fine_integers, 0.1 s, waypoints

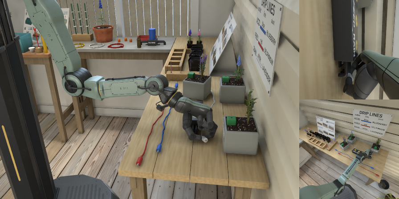R 635 -338 817, 11 -72 -68, 99 13 2, 2, tips 22 40 129, 24 70 131, 8 54 75, -14 51 67. Base. Camera 384 -1158 1385, 7 90 -43, 99 -10 -5
63505,-33757,81668,16126,18126,-6800,246,2172,4026,12869,2443,6985,13096,812,5381,7539,-1370,5142,6738,0,0,0

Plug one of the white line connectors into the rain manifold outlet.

63461,-33718,83700,16159,18115,-6829,0,2324,4665,12582,2539,6408,12800,812,5360,7608,-1364,5019,6879,1,0,-4
